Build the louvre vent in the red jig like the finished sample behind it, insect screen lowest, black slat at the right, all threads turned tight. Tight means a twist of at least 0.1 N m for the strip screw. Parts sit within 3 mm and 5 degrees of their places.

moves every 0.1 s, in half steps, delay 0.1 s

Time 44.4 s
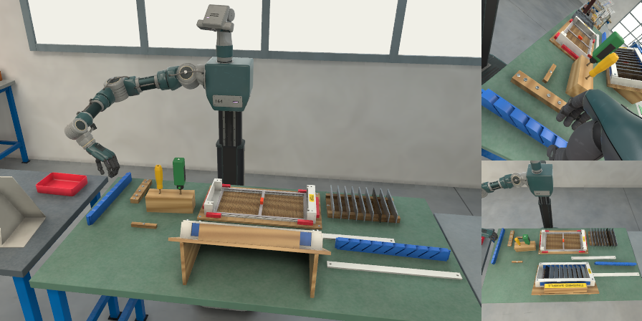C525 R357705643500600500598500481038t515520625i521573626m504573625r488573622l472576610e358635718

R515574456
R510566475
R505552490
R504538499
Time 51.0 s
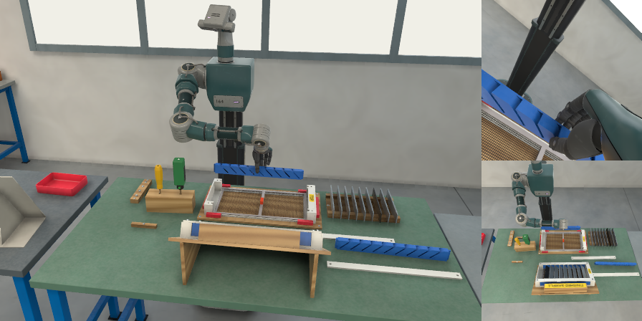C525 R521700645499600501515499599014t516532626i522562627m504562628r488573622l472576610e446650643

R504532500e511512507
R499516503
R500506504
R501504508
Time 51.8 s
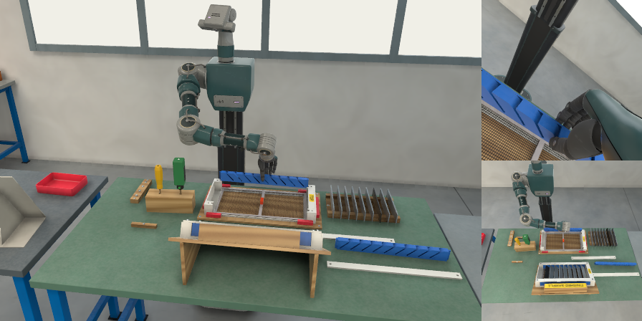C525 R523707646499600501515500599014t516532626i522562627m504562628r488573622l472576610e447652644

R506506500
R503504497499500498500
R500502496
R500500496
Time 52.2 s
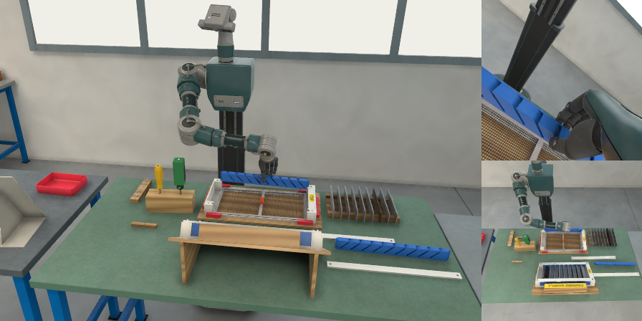C525 R523708646500600500515500599014t516532626i522562627m504562628r488573622l472576610e447653644

R500500496
R499500498
R499504503
R498508505
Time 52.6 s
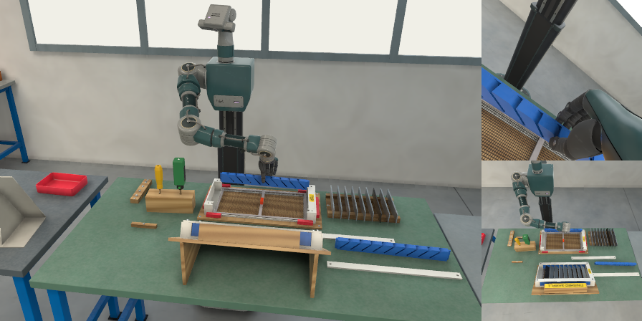C525 R523708645500600501515499599014t516532626i522562627m504562628r488573622l472576610e447653644

R498508505
hold
hold
hold
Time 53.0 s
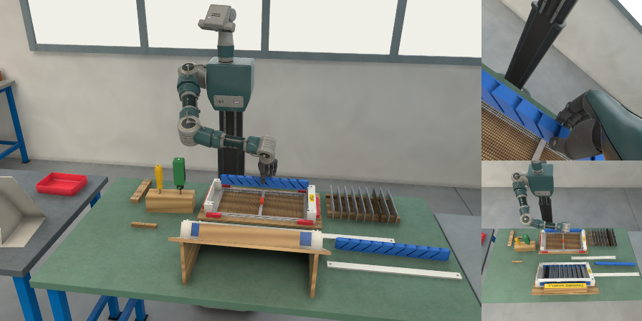C525 R523710646500600500515500599014t516532626i522562627m504562628r488573622l472576610e447654645

hold
hold
R499498503
hold
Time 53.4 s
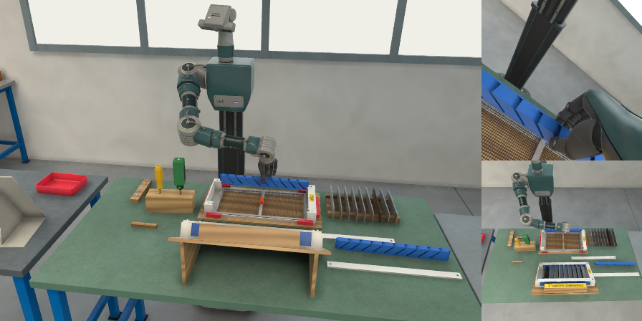C525 R523710646500600500515500599014t516532626i522562627m504562628r488573622l472576610e447654645

R499498503
hold
hold
R501510502
R499522503
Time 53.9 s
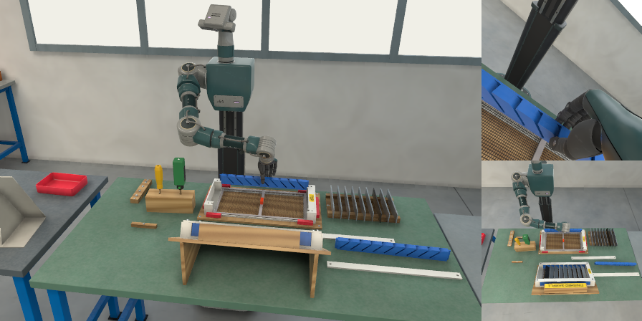C525 R523710646500600500515500599014t516532626i522562627m504562628r488573622l472576610e447654645

R499528503
R499526503
R498522501
R499516503
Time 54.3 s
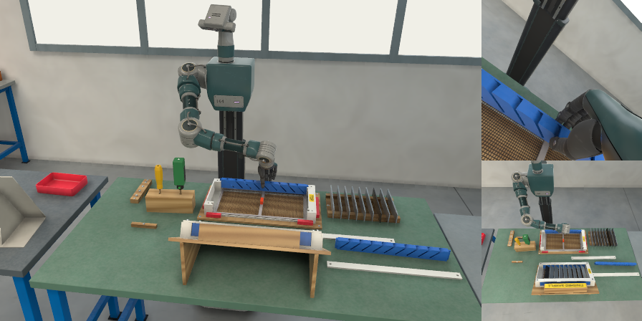C525 R523716646500600500515500599014t516532626i522562627m504562628r488573622l472576610e448656646

R501508502
hold
hold
R501504504t498505498i499491497m501491496
Rt499502499i500497499m500497499
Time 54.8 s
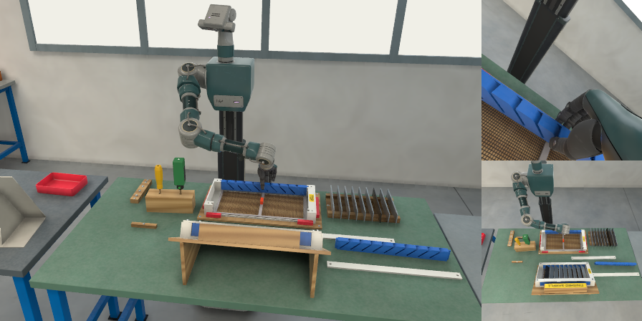C525 R523717646500600500515500599014t516532626i522562627m504562628r488573622l472576610e448657646

Rt500501500i500501500m500501500l500501500
Rt500501500i500503501m500503501r500502500l500502500
Rt500500499i500503500m500503500r500503500l500503500
Rt500499500i500503500m500503500r500504500l500503500
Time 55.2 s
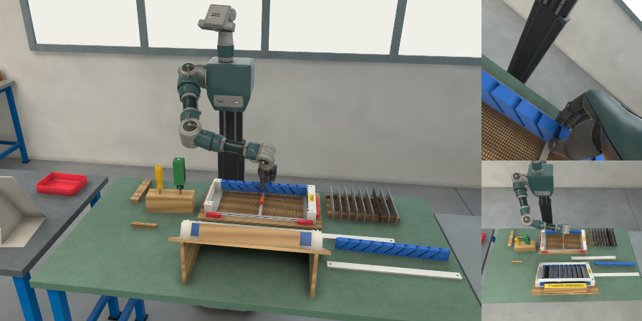C525 R523717646500600500515500599019t515530626i522563627m504563628r488574622l472577610e448657646

Rt500495499i500504499m500504499r500506500l500505500
Rt500493499i500507499m500507499r500510500l500511499
Rt500496499i499503499m500504498r500506500l500508500
Rt500499499m500501498r500502500l501504500
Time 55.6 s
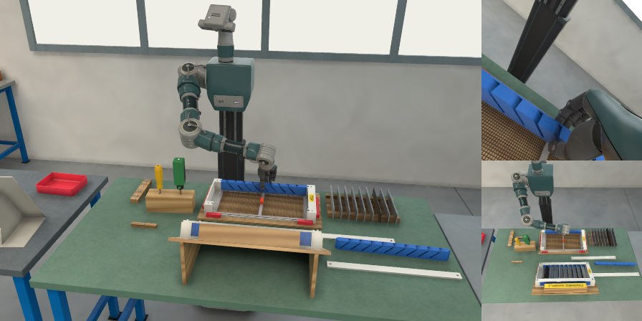C525 R523717646500600500515500599029t515524625i522569626m504569627r487583622l472587609e448657646

Rt500502500r500497500l501498500
Rt500502500i500499500m500499500r500496500l500498500
Rm500499500r500495500l500497499
Rr500496500l499499500
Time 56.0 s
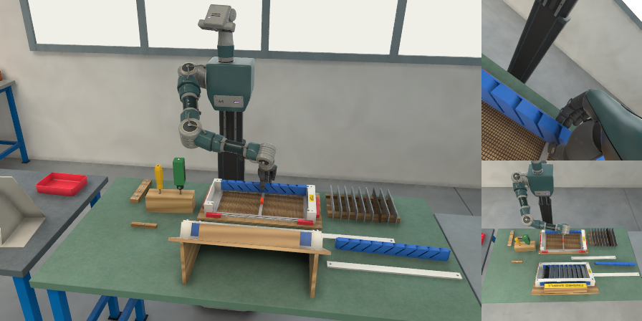C525 R523717646500600500515500599028t516526625i521568626m504569626r487581622l472586610e448657646

Rr500496500l500495500
R498498501r500496500l500495500
R498484501r500495500l501494500
R501466502r500495500l500495500
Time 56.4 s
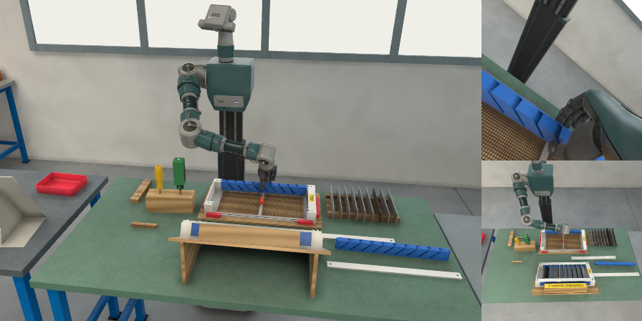C525 R523717646500600500515500599027t515526625i521568626m504568625r488576622l472580609e448657646

R501450502r500495499l500495500e493474486
R501444502r500496500l500495500
R501450502r500496500l500496500
R501464502r500498500l500496500
